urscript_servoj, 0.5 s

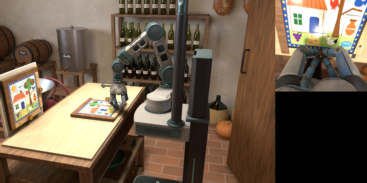R joints 101 -121 13 127 0 40 148, 318 -58 871, 0 0 -100, -62 -79 0, 22, tips 0 -20 156, 20 0 157, 0 20 157, -21 0 157. Torso joints 570. Base. Camera -165 1301 1510, 24 -90 -35, -97 -26 0
servoj([1.7553, -2.1086, 0.2327, 2.2094, 0.0046, 0.7003, 2.5857])
rq_move(221)
set_thumb([0.000, -0.020, 0.156])
set_index([0.020, 0.000, 0.157])
set_middle([0.000, 0.020, 0.157])
set_ring([-0.021, 0.000, 0.157])
set_torso([0.570])
set_base([0.000, 0.000, 0.0000])

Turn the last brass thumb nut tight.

servoj([1.7559, -2.1079, 0.2109, 2.2053, 0.0040, 0.7252, 2.5939])
rq_move(208)
set_thumb([0.000, -0.025, 0.156])
set_index([0.025, 0.000, 0.157])
set_middle([0.000, 0.025, 0.157])
set_ring([-0.026, 0.000, 0.157])
set_base([0.000, 0.000, 0.0004])
